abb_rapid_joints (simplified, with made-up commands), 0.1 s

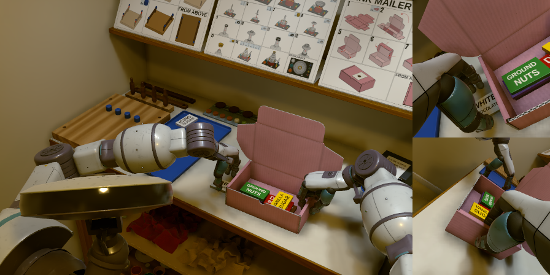R joints 115 46 -75 79 121 -73 -63, 819 -178 868, 0 15 -99, -2 99 15, 0, tips 21 51 154, 24 76 154, 9 56 78. L joints 107 41 -66 109 45 -87 61, 806 114 863, 2 0 -100, -100 -2 -2, 63, tips 22 -16 153, 30 -100 155, 6 -100 155. Torso joints 283. Base. Camera -223 -468 1852, 69 44 -57, 54 -84 0
T_ROB_R: MoveAbsJ [115.1,45.7,-74.8,79.4,121.1,-72.6,-63.1], v10, fine, tool0;
T_ROB_R: g_MoveTo 0.0;
T_ROB_R: Set_thumb [20.8,50.8,153.6];
T_ROB_R: Set_index [23.7,76.3,154.0];
T_ROB_R: Set_middle [9.2,56.0,78.2];
T_ROB_L: MoveAbsJ [106.6,40.9,-66.0,109.1,45.4,-87.2,61.0], v10, fine, tool0;
T_ROB_L: g_MoveTo 62.9;
T_ROB_L: Set_thumb [21.5,-16.5,153.4];
T_ROB_L: Set_index [29.7,-99.6,154.8];
T_ROB_L: Set_middle [5.7,-100.0,154.5];
Set_torso [282.8];
Set_base [0.0,0.0,0.0];

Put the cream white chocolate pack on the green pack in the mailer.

T_ROB_R: MoveAbsJ [115.1,45.7,-74.8,79.4,121.1,-72.6,-63.2], v10, fine, tool0;
T_ROB_R: g_MoveTo 0.5;
T_ROB_R: Set_thumb [21.5,58.1,151.4];
T_ROB_R: Set_index [24.7,68.6,151.9];
T_ROB_R: Set_middle [9.2,55.9,78.2];
T_ROB_L: MoveAbsJ [105.3,41.0,-66.3,109.0,44.1,-86.2,61.3], v100, fine, tool0;
T_ROB_L: g_MoveTo 63.2;
T_ROB_L: Set_thumb [21.7,-16.2,153.4];
T_ROB_L: Set_index [29.7,-99.8,154.9];
